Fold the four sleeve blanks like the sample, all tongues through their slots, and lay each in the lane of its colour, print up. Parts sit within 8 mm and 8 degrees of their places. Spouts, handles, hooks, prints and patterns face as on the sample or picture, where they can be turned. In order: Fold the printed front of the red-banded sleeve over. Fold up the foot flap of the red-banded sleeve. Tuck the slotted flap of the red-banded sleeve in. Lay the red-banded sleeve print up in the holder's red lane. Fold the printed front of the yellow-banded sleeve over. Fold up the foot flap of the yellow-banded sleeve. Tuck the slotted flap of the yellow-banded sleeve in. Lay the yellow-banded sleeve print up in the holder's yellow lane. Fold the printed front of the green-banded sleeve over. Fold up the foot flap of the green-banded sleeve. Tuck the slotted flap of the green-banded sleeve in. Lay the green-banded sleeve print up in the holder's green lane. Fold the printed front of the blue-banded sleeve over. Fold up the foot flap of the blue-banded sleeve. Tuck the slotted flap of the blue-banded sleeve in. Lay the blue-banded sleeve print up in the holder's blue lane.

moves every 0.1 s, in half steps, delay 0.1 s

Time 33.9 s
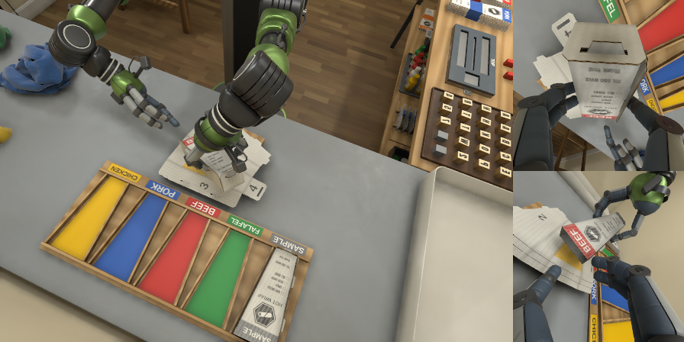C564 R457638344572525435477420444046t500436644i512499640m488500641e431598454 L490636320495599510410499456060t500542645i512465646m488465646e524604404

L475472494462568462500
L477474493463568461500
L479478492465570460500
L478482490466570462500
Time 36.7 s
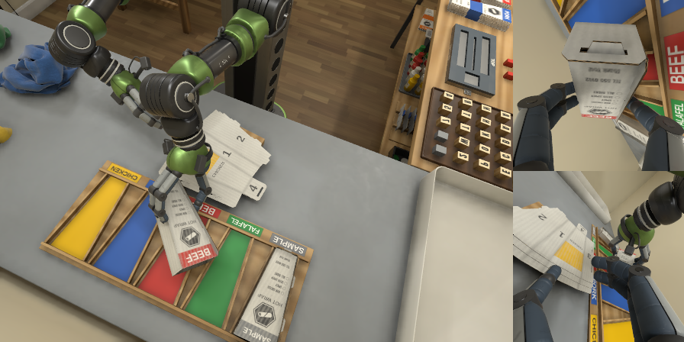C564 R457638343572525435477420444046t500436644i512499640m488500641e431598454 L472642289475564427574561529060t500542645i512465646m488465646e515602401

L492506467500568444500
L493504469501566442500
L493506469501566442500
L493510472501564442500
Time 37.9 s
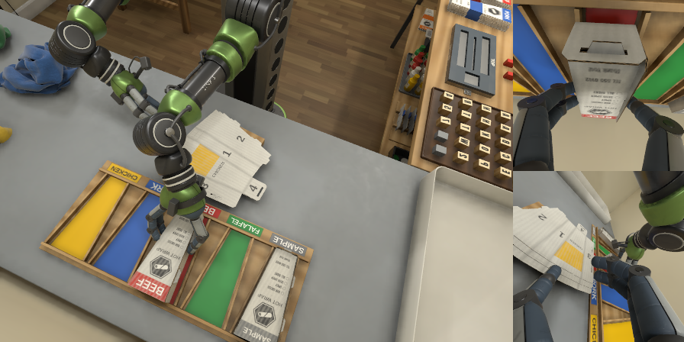C564 R457638343572525435477420444046t500436644i512499640m488500641e431599454 L470654278476583450590500457060t500542645i512465646m488465646e509597390

hold
hold
Rt500523501i500520505m500520505 L505512504500502500500
Rt500515501i500547506m500547506 L510526506498502501500
Rt500506500i500547506m500547506 L510534506
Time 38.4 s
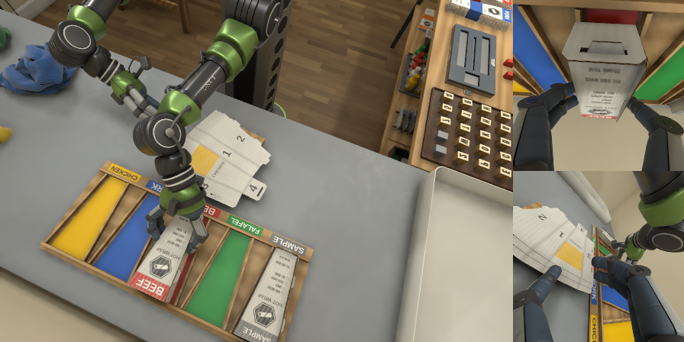C564 R457638343572525435477420444045t500439645i512501641m488502641e431599454 L470654279476583450590500457060t500542645i512465646m488465646e509597390

Rt500496500 L506528506
Rt500495500i500520499m500520499
L499504503
hold
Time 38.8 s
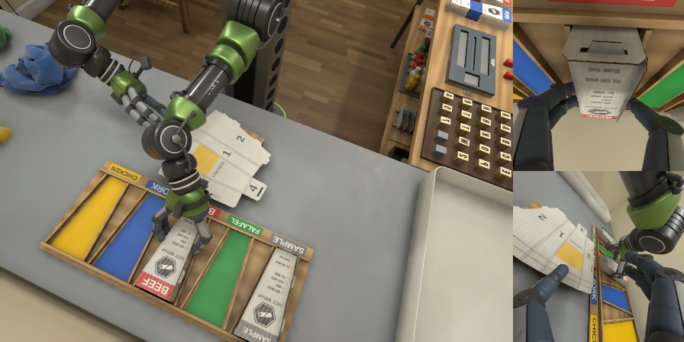C564 R457638343572525435477420444083t500447645i512547647m488548648e431599454 L471660279475583449590501456060t500542645i512465646m488465646e509597390

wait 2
Lt500490499i500509498m500509498
R503498501 L501498502t500499500i500500501m500500501
R512500493500498500500 L501496502t500501500i500498500m500498500
R524500481501496502500 L503496501t500502500i500497500m500497500
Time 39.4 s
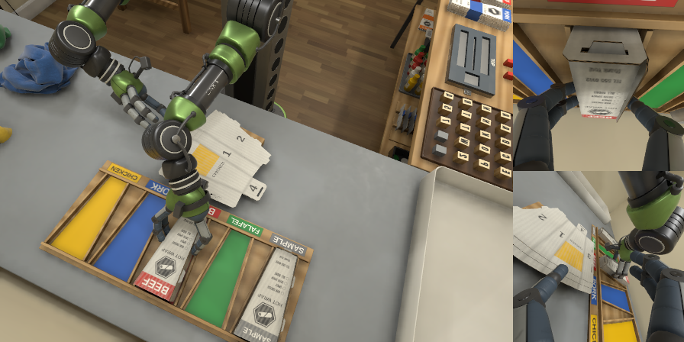C564 R457638343572525435477420444089t500446645i512553646m488553647e431598454 L471660279475583450590501456062t500544645i512465646m488465646e509597390

R539502468504494502500 L503496501t500503500i500497500m500496500
R548502460504492502500 L503492501t500508500i500489500m500489500
R550502459504492502500 L501472502t500512500i500484500m500485500
R543502466504494502500 L502450503t500508501i500487500
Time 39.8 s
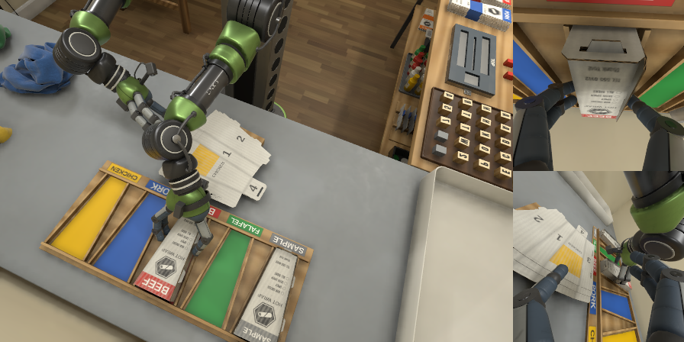C564 R462639339574526438480421442089t500446645i512553646m488553647e432596448 L471659279475583450590500456070t500547645i512460647m488460647e509597390

R527500479 L508424509503500505500t500503501
R512500493501498502500 L523414519506498515500
L556434544516492532500t500499500
L586464568524488549500i500499500
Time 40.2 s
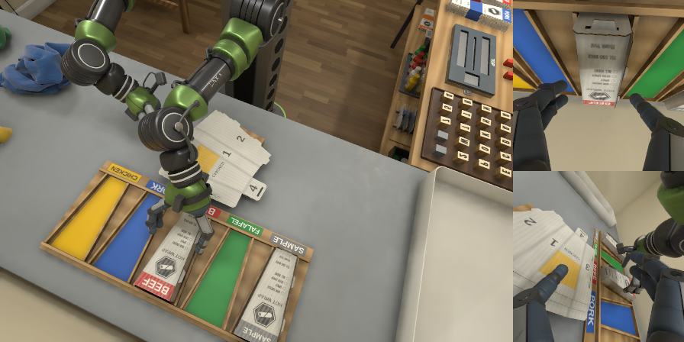C564 R468639334575528440482422440089t500446645i512553646m488553647e433592441 L472649280473583451590504457090t500555646i512448647m488448647e511599392

L604488587528484560500
L610494593529484564500
L608494597529484564500
R499498503 L606492598526484564500
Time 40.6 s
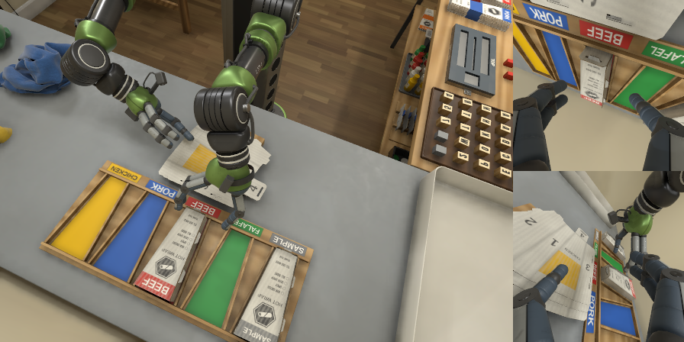C564 R468639334575528440482422441089t500446645i512553646m488553647e433592441 L488645293451577459587538467090t500554646i512447647m488447647e523604405

L604492602523482563500
L604492602521482564500
L602492603519480563500
L600492604518480562500
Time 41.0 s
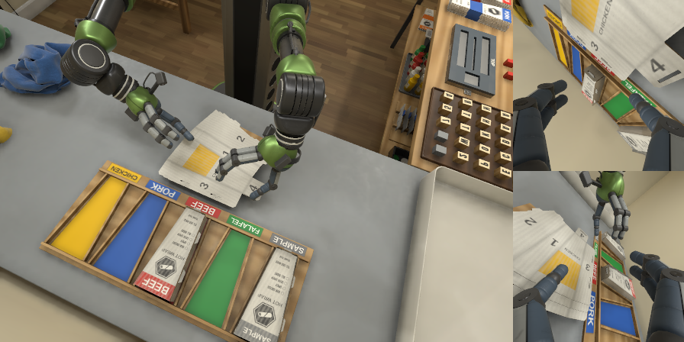C564 R468639334575528440482422441089t500446645i512553646m488553647e433592441 L506643310429560463568571483090t500554646i512447647m488447647e529606420

L597492606516478563500
L594490605512476560500
L581492594508476553500
L563492576505480544500
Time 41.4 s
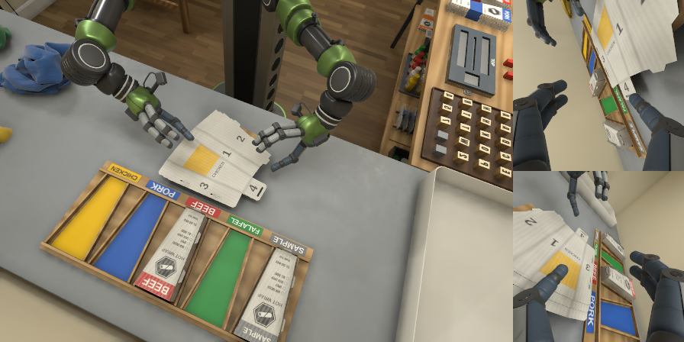C564 R468639334575528440482422441089t500446645i512553646m488553647e433592441 L522642327417534457539592498090t500554646i512447647m488447647e526606431

L541496550503488528500
L523496528503494517500
L510498513501498506500
hold
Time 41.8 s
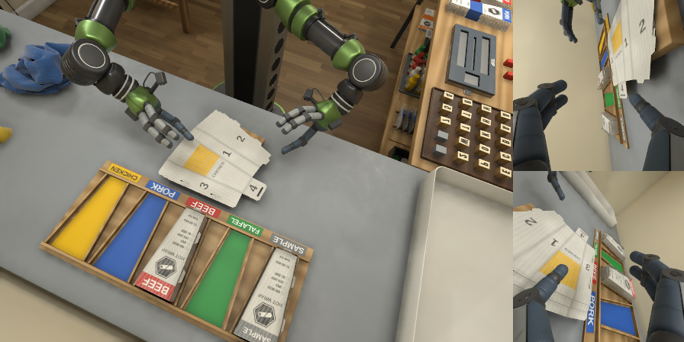C564 R468639334575528440482422441089t500446645i512553646m488553647e433592441 L531640337416518449519598503090t500554646i512447647m488447647e522606433

hold
hold
R510508497 L496518500504500500500
R522518490 L490536499507502500500
R536532481 L484558496511502498500
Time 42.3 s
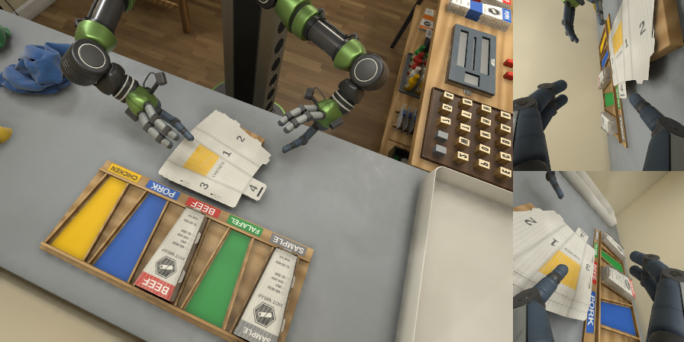C564 R468640334575528440482422441089t500446645i512553646m488553647e433592441 L531641338416517449518598504090t500554646i512447647m488447647e522606433

R541540478 L481566495513502499500
R539540479 L476554495513502499500
R529534486 L474532499510502501500
R518526492 L473512502506500503500
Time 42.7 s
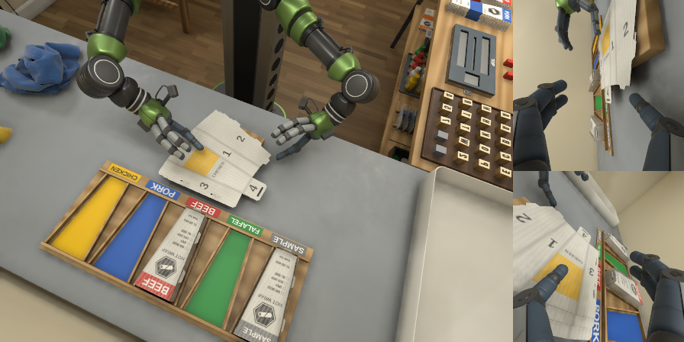C564 R475646330575528440482422441089t500446645i512553646m488553647e435588435 L528651337415521452518598510090t500554646i512447647m488447647e524606432

R508518498 L479500503
R503512501 L488490503504496507500
L497478502505494509500
L500466500509488516500
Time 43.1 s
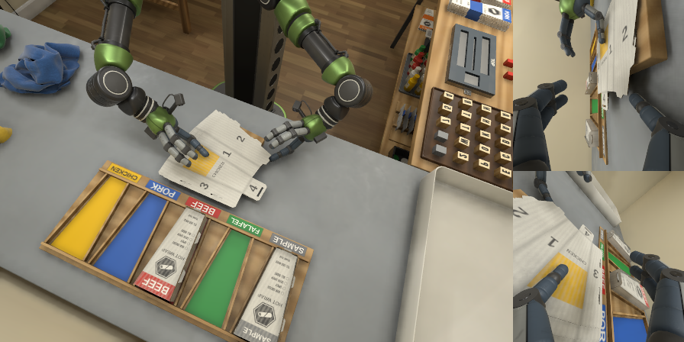C564 R477650329575528440482422441089t500447646i512553646m488553647e436584430 L524652336415521452516598514090t500554646i512447647m488447647e524606432

Rt500498500 L501454497512482521500
L496448493516476528500
Rt500497500 L489444490518474531500
Rt500496500 L481448488522474533500
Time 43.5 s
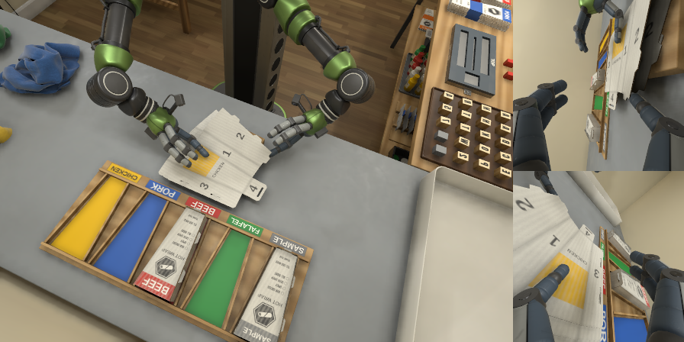C564 R477650329575528441482422440088t500448646i512553646m488553647e436584430 L525646336418515445504598521090t500555646i512447647m488447647e523606434

L475452485524474532500
Rt500495499 L472462484528476532500t500499500
L469466483530478531500
Rt500495499 L467476483534482531500
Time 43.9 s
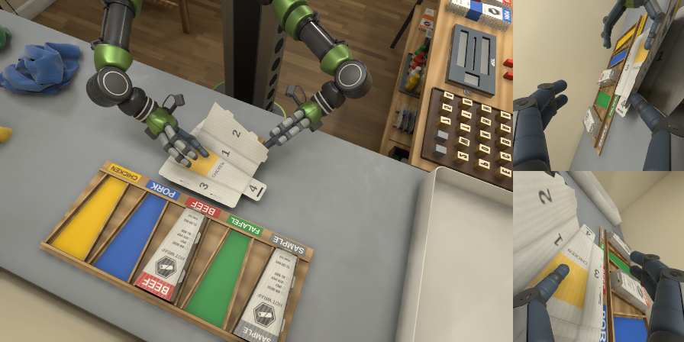C564 R477650328575528440482422440088t500448646i512553646m488553647e436584430 L521637332425508434481592533090t500555646i512447647m488447647e522605436

Rt500494499 L463482485535484528500
L461488486538484526500t500499500
L461490486539484523500
Rt500494500 L460494487541484522500
